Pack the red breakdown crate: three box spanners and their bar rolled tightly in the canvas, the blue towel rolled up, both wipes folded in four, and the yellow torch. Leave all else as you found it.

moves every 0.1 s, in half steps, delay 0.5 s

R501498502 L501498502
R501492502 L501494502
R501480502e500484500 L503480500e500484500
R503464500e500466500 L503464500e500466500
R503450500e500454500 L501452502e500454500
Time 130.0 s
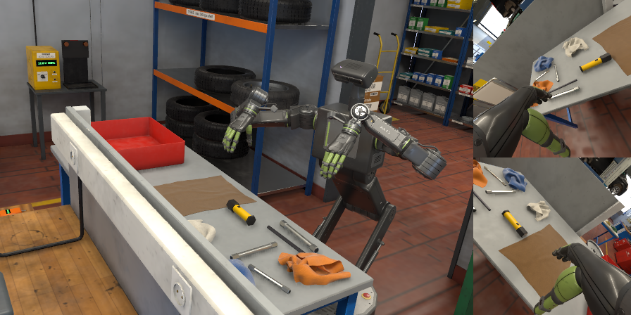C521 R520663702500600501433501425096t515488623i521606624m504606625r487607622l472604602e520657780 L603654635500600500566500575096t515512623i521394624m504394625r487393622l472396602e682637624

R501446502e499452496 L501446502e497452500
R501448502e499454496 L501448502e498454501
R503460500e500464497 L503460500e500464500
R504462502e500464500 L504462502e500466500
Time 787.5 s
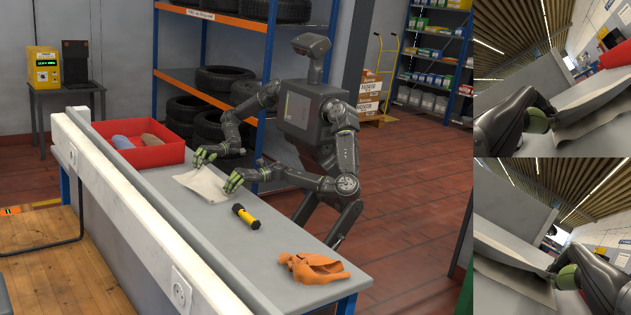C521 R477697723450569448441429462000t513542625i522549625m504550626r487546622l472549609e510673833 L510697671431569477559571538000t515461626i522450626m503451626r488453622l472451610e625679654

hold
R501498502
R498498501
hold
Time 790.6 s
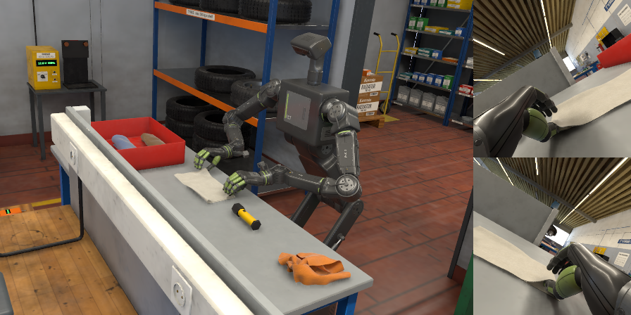C521 R481701726450569447441428462018t515530624i521563625m504563625r487564622l472566609e512674836 L512700673431569477559572537018t515470624i521437625m504437626r487436622l473434609e626680655

R517488512505500493500 L522488511504500492500
R516482510507500489500t500497500i500503500m500503500r500503500l500503500 L521482506507500489500t500503500i500497500m500497500r500497500l500497500
R512476508509500485500 L518474503510500487500
R509470505512500483500t500496500i500503500m500503500r500503500l500503500 L517470502512500483500t501503500i500497500m500497500r500497500l500497500
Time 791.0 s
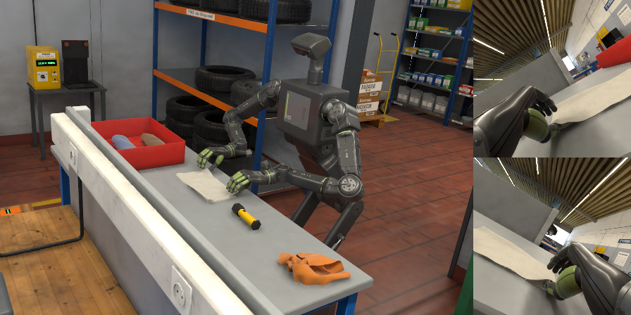C521 R485701729451570448440429462022t515528624i521565625m504565626r487566622l472568609e512673838 L516700675432570478560571538022t515471624i521435625m504435626r487434622l473432609e628680655

R507466502513500481500 L514468499512500480500
R505468503512500480500 L514468499512500480500
R505478503509500485500 L510478500507500487500
R504492502
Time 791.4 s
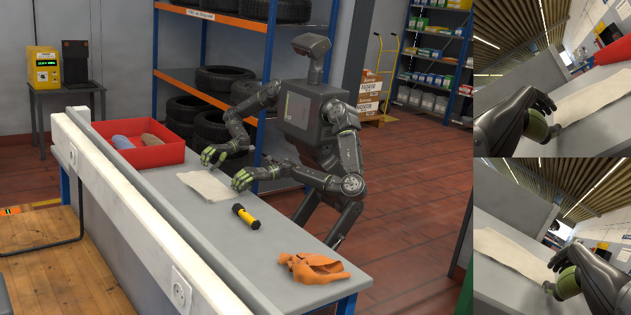C521 R489698731456575451435436459027t515526624i521568625m504568626r487568622l472570609e512671840 L521697677437575481564564541027t514474624i521432625m504432626r487432622l473430609e630678653

L501496502
hold
R502496499501498502500t500498500i500502500m500502500r500502500l500502500 L502496499
R498492488506484501500 L504486489500502500500
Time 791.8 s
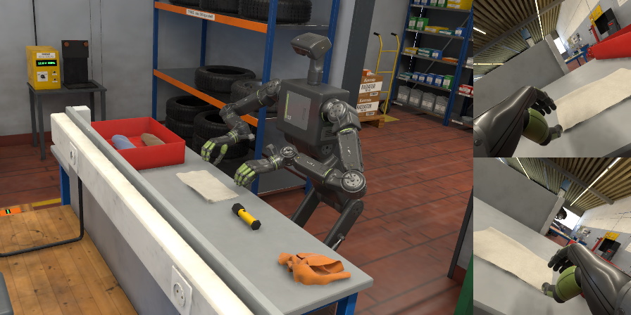C521 R491692732467585458427449454032t515523624i521570625m504570626r487571622l472572609e507667839 L524691678448585488572551546032t515477624i521430625m504430626r487429622l473427609e628673649

R495486475512470498500t500497500i500504500m500504500r500504500l500504500 L508474478502506499500
R496484470515466496500 L510470474502506499500e517456470
R498484468515464496500t500496500i500504500m500504500r500504500l500504500 L510470474502506499500
R497484471515464496500 L510468474502506499500
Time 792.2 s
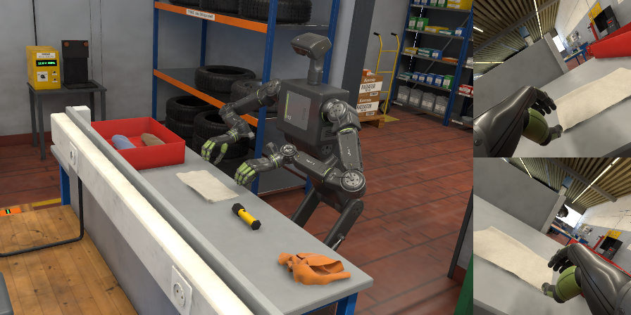C521 R491692732468586459427450453032t515523624i521570625m504570626r487571622l472573609e507666838 L524691678449585488573550546032t515477624i521430625m504430626r487429622l473427609e627673648

R497482471513464497500t501496500i500503500m500503500r500503500l500504500e468452482 L510468474500506500500
R499482470513464497500 L511468476500506500500
R498482468515464496500t500496500i500503500m500503500r500504500l500503500 L508468475502506499500
R498484468515464496500t500497500r500503500 L510470474502506499500
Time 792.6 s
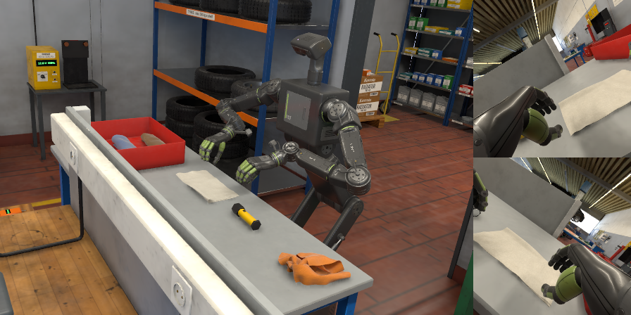C521 R490690727478590461438457435039t514520624i521574625m504574626r487575622l472576609e502660837 L526686673449586490575549544032t515477624i521430625m504430626r487429622l473427609e630667644

R497484471515464496500t500496500i500504500m500504500r500504500l500503500 L510470474502506499500
R499488470513464497500 L510468474500506497500
R499490470513464497500t500497500i500504500m500504500r500503500l500504500 L509466472499506498500
R502498470513464500500 L510468474500506500500
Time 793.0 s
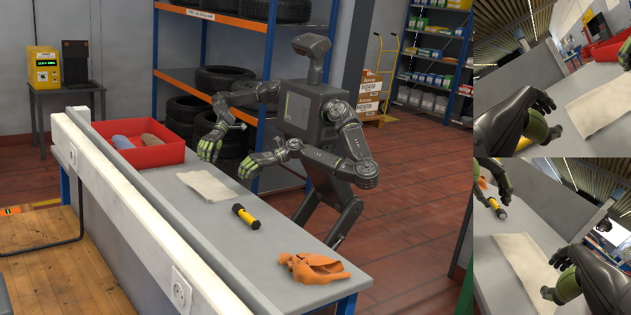C521 R490687720491594467458466416046t515516624i521577625m504577626r487578622l472580610e495650834 L527680668450586493577548541032t515477624i521430625m504430626r487429622l473427609e635658640

R502502470513464503500t500497500i500503500m500503500r500503500l501503500 L510468474502506499500
R502506470511464504500 L507466474500506497500
R502508470509464505500t500496500i500503500m500503500r500503500l500502500 L506466472500506497500
R503514469509462505500 L509466472500508497500
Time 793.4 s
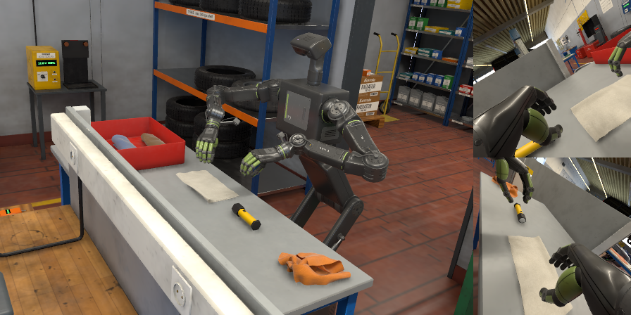C521 R489684714500597474478475406053t515513624i521581625m504581626r487582622l472583610e489641825 L529674662451587496580547538032t515477624i521430625m504430626r487429622l473427609e640649637

R502514470511464507500t500497500i500503500m500503500r500503500l500502499 L509466472502508499500
R503514472511464507500t500498500 L507466474502506499500
R503514472508464506500t500497500i500503500m500503500r500503500l500503499 L508466475500506497500
R501518476508468506500 L506470479500506497500
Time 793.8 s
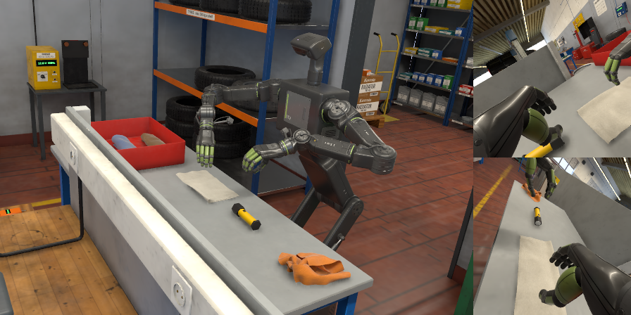C521 R489685707505599485508485401060t515510624i521584625m504584626r487585622l473587610e486637814 L531666656452588499582546534032t515477624i521430625m504430626r487429622l473427609e645641636

R500522482507474505500 L506474482502504499500
R501526486505480503500 L504478486
R502530490505486503500 L504484492500502500500
R500534497 L502492499
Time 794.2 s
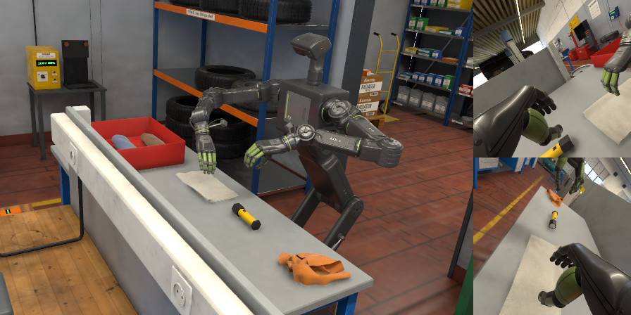C521 R489689701503600493532493406065t515507624i521587625m504587626r487587622l473589609e485639800 L532660650453588502584544531032t515477624i521430625m504430626r487429622l473427609e649634636

R498534501498498501500
R500522503
R501506502500500500500
Re499492496
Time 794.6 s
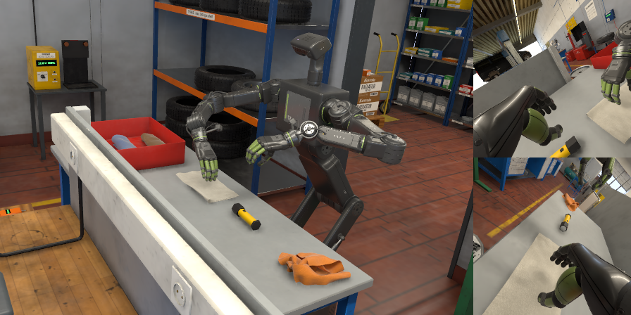C521 R489695696501600500552499415069t515505624i521589625m504589626r487589622l472591608e487641789 L533655645454589504586543528032t515477624i521430625m504430626r487429622l473427609e651631637

L501498502
hold
hold
hold
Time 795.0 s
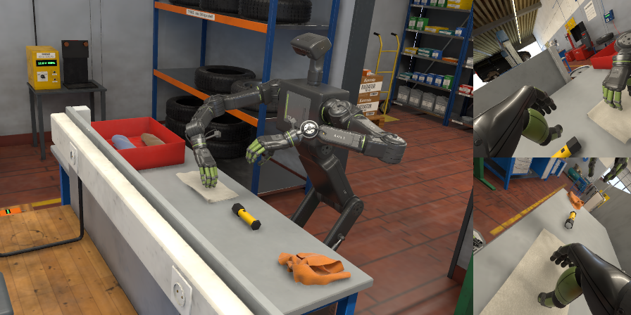C521 R489701695500600500554500416069t515505624i521589625m504589626r487589622l472591608e488645787 L533654645455589504586543528032t515477624i521430625m504430626r487429622l473427609e651631637

R501498504
L499498506
R501498504
hold
R500498503
hold
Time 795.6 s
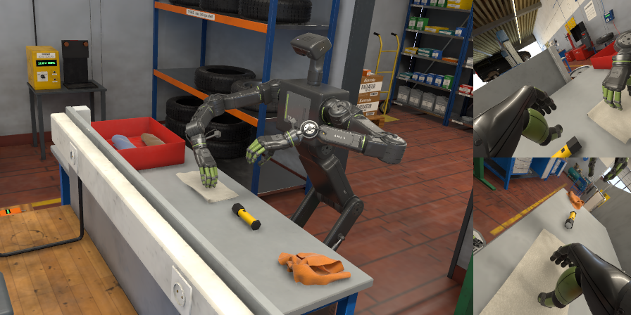C521 R489701695500600500554500416069t515505624i521589625m504589626r487589622l472591608e488644786 L533654645455589504586543528032t515477624i521430625m504430626r487429622l473427609e651631637

R500500503
R501504504
R501506504497500500500
R499508506
R498506504
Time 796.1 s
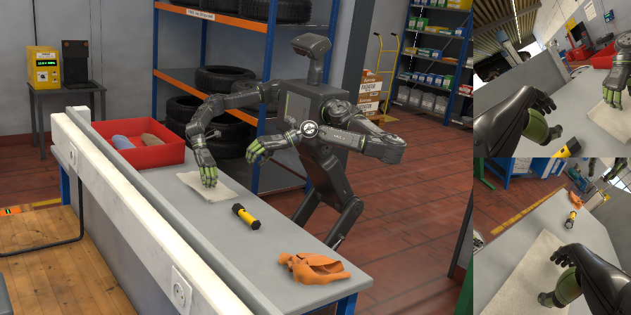C521 R489701696500600500554500416069t515505624i521589625m504589626r487589622l472591608e488644787 L533654645455589504586543528032t515477624i521430625m504430626r487429622l473427609e651631636

R498506504499500498500
R500504503t500504500i500499500m500499500r500498500l500498501
R501504504t500509500i500496500m500498499
R501502504t500504500i500499500m500499500r500495500l500494501
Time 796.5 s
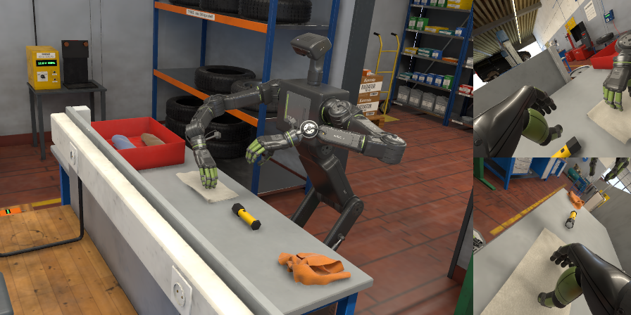C521 R489702696500600499554499416069t515505624i521589625m504589626r487589622l472591608e488644787 L533654645455589504586543528032t515477624i521430625m504430626r487429622l473427609e651631636

Rt501508500i500496500m500497500r500494500l500494500
Rt501511500i500494500m500496500r500494500l500495500
hold
Rt501512499i500494500m500495500r500497500l500498499
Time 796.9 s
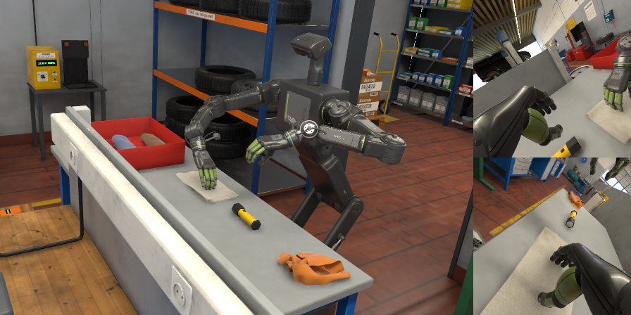C521 R488704696501600499554498416068t515506624i521589625m504589626r487588622l472591609e488646787 L533654645455589504586543528032t515477624i521430625m504430626r487429622l473427609e651631636

Rt501510499i500494500m500494500r500495500l500496500
Rt500506500m500494500r500494500l500495500
Rt500502500i500496500m500495500r500494500l500494500
Rm500496500r500494500l500494500
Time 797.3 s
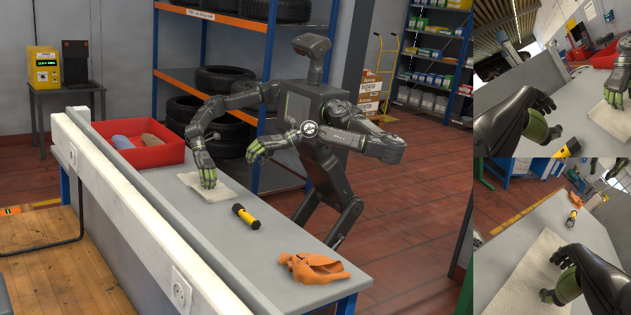C521 R488703696501600499554499416056t515514624i521583625m504586625r487582622l472583610e488646787 L533654645455589504586543528032t515477624i521430625m504430626r487429622l473427609e651631636

Ri500498500m500497500r500495500l500495500
Rt500499500
Rm500498500r500498500l500498500
hold
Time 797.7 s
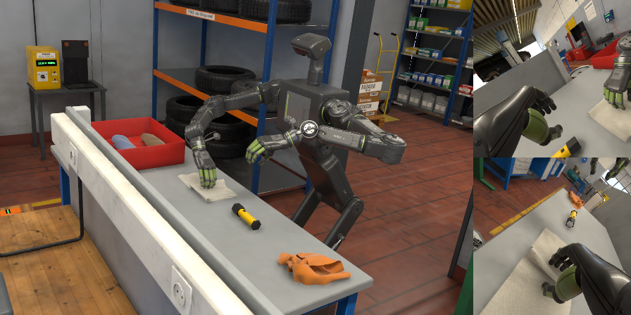C521 R488704696501600499554499416040t516523624i521577625m504579625r487577622l472579609e488646787 L533654645455589504586543528032t515477624i521430625m504430626r487429622l473427609e651631636

Rt499499501
Rt499497501i500501500r500501500l500501500
Rt499495501i500502500m500501500r500505500l500505500
Rt500493500i500503500m500503500r500508500l500508500
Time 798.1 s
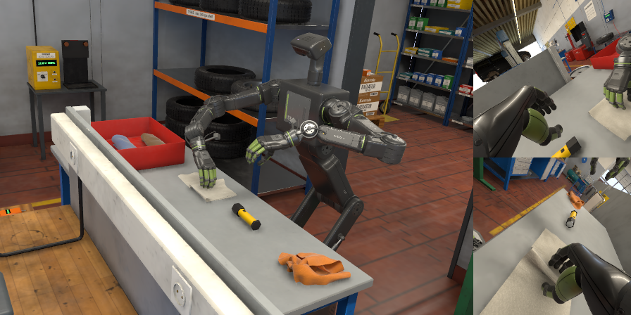C521 R488704696501600499554498416038t516523624i521575625m504576625r487571622l472573609e488646787 L533654645455589504586543528032t515477624i521430625m504430626r487429622l473427609e651631636

Rt500493500i500503500
Rt500494500
Rt500495500
hold
Rt500500501i500499500r500496500l500496500
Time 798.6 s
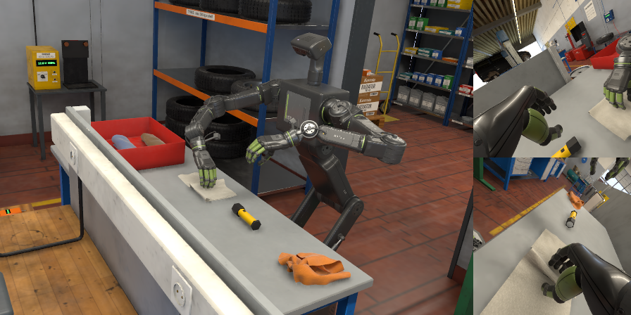C521 R489703696501600499554498416038t515522624i521575625m504575625r487572622l472574609e488646787 L533654645455589504586543528032t515477624i521430625m504430626r487429622l473427609e651631636

Rt500507500i500497500m500499500r500494500l500494500
Rt501514498i500493499m500497499
Rt501519496i500491498m500495499
Rt501518496i500491498m500494499r500498500l500498500
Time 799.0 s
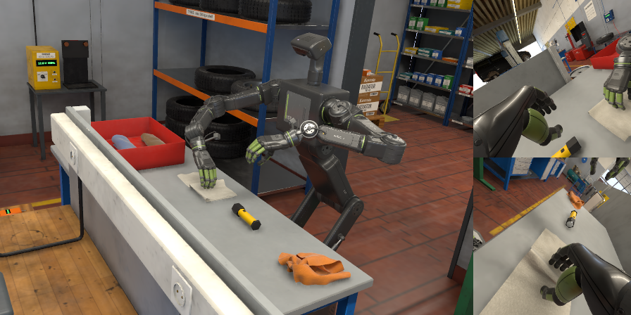C521 R489704696501600499554499416047t515516624i521578625m504578625r487578622l472580609e488646787 L533654645455589504586543528032t515477624i521430625m504430626r487429622l473427609e651631636

Rt501511498m500495500r500497500l500497500
Rt500506499i500495500m500496500r500496500l500496500
Rt500501500m500497500r500495500l500496500
Rm500497500r500496500l500496500
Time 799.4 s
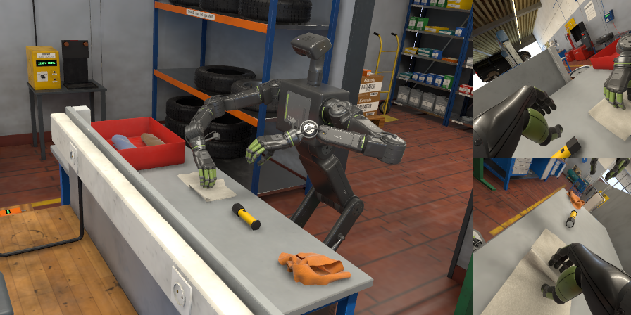C521 R488704696501600499554499416036t515523624i521573625m504576625r487573622l472575609e488646787 L533654645455589504586543528032t515477624i521430625m504430626r487429622l473427609e651631636

Rt500499501r500496500l500496500
Rt500501501i500498500m500498500
Rt500507499i500495499m500496500r500498500l500498500
Rt501511497i499493499m500495500r500498500l500498500
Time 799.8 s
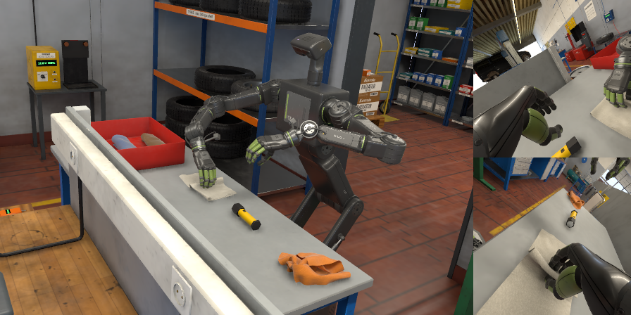C521 R489704696501600499554498416015t516538621i521566624m504570624r487569622l472571609e488646787 L533654645455589504586543528032t515477624i521430625m504430626r487429622l473427609e651631636

Rt501514495i499491498m500494499r500497500l500497500
Rt501512495i499491498m500495499r500497500l500497500
Rt501510496m500495499r500497500l500496500
Rt502511495i500491497m500495499r500497500
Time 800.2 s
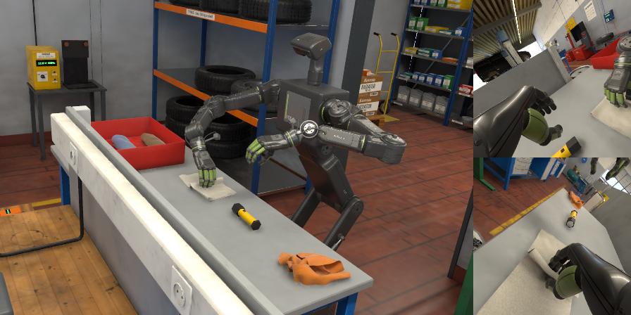C521 R489704696501600499554498416013t516537621i521564624m504568624r487565622l472567609e488646787 L533654645455589504586543528032t515477624i521430625m504430626r487429622l473427609e651631636

Rt502513495i500490497m500495499
R500500503i500489496m501495498r500498500l500498500
Rt502514494m501494498r500498500
Rt502514493i500487496l500498500
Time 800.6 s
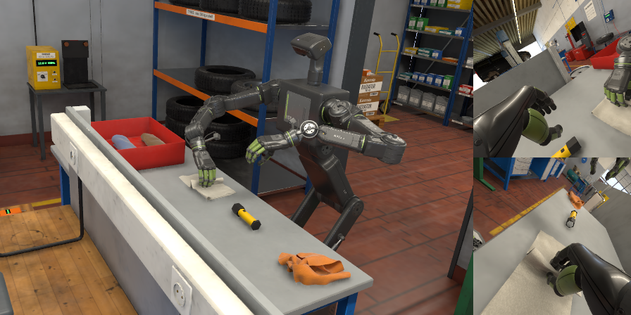C521 R489704696501600499554498416002t516544620i520560624m504563624r487562622l472564609e488646787 L533654645455589504586543528032t515477624i521430625m504430626r487429622l473427609e651631636

hold
Rt502515493r500499500
R501500504m500494498
Rr500499500l500499500
Ri499487495m500494498r500498500
Rm500494498
Rt501516492
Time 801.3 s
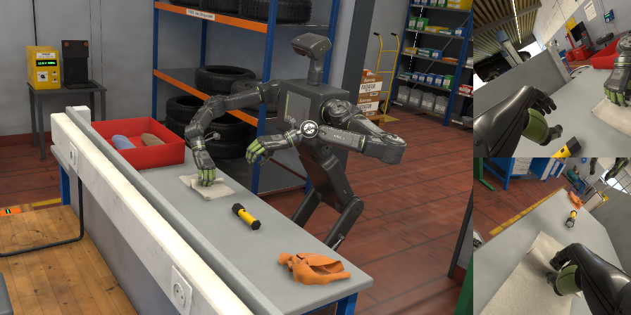C521 R488703696501600499554498416001t517544621i521560625m505561624r487558622l472559609e488646787 L533654645455589504586543528032t515477624i521430625m504430626r487429622l473427609e651631636

Ri499486495
Rm500494498
Rl500499500
hold
R500496503t502517492
R500488503
R501482502
R501478502i500486495
R503476503
R501474504
R500470503m500494497
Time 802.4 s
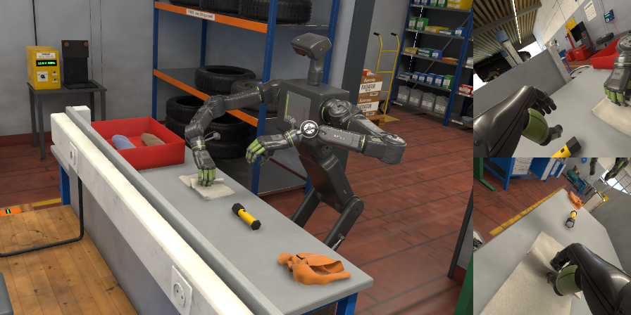C521 R488703696501600499554498416000t516544621i520560625m504560624r487556622l472558609e488646787 L533654645455589504586543528032t515477624i521430625m504430626r487429622l473427609e651631636

R501468502
R501466502
R501464502
R501462502e496478498
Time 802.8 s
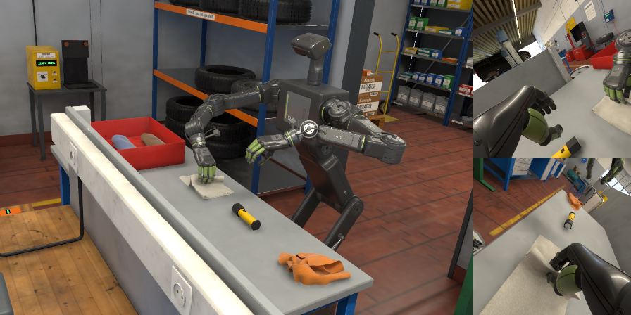C521 R488700696501600499554498416000t516544621i520560625m504560624r487556622l472558609e488644788 L533654645455589504586543528032t515477624i521430625m504430626r487429622l473427609e651631636

R500462503m501494498e496474501
R500460503
R501462504r500499500
R503460503
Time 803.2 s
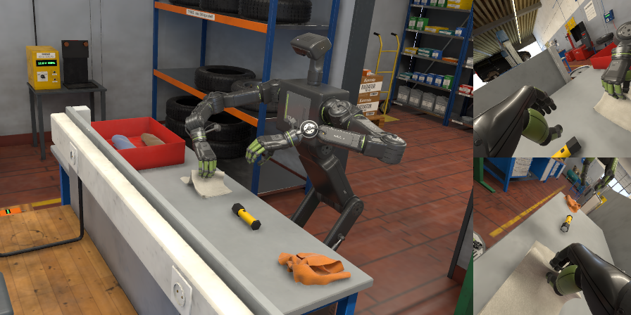C521 R488693696501600499554498416000t516544621i521560625m504559624r487556622l472558609e487641788 L533654645455589504586543528032t515477624i521430625m504430626r487429622l473427609e651631637

R501460502
R500458503
R500460503
R500460503
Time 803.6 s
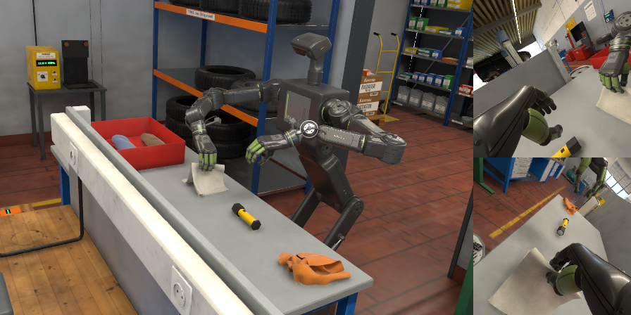C521 R488686696501600499554498416000t516544621i521560625m504560624r487556622l472558609e486636788 L533654645455589504586543528032t515477624i521430625m504430626r487429622l473427609e651631636

R501458504
R501460504
R501458502
R501468502
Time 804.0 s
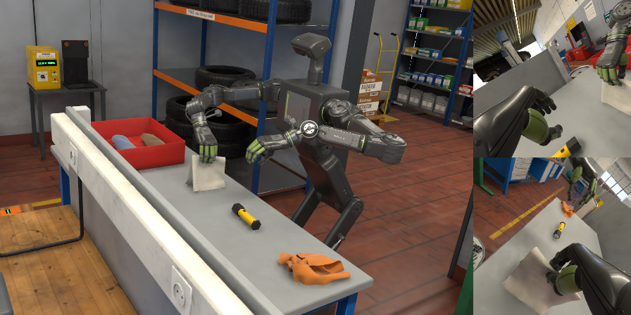C521 R488678696501600499554498416000t516544621i521559625m505559625r487555622l472558609e486632788 L533654645455589504586543528032t515477624i521430625m504430626r487429622l473427609e651631637

hold
hold
hold
hold
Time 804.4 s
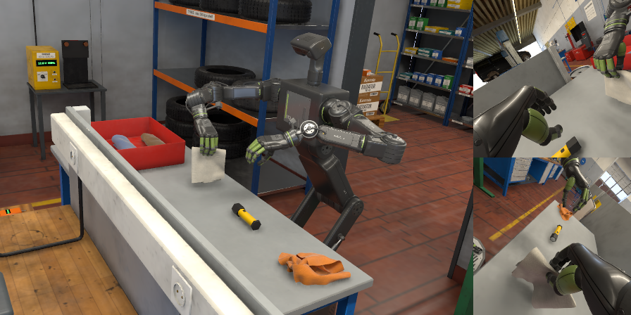C521 R488668696501600499554498416000t516544621i521559625m505559625r487555622l472558609e485629788 L533654645455589504586543528032t515477624i521430625m504430626r487429622l473427609e651631637

hold
hold
hold
hold
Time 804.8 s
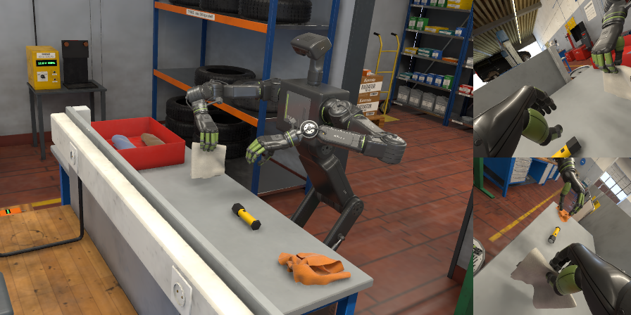C521 R488664696501600499554498416000t516544621i521559625m505559625r487555622l472558609e485627788 L533654645455589504586543528032t515477624i521430625m504430626r487429622l473427609e651631637

hold
hold
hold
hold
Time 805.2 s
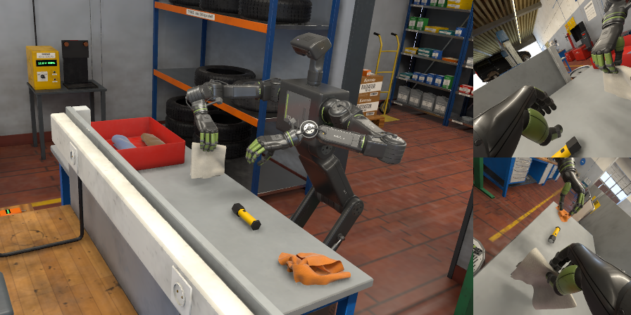C521 R488664696501600499554498416000t516544621i521559625m505559625r487555622l472558609e485627788 L533654645455589504586543528032t515477624i521430625m504430626r487429622l473427609e651631636

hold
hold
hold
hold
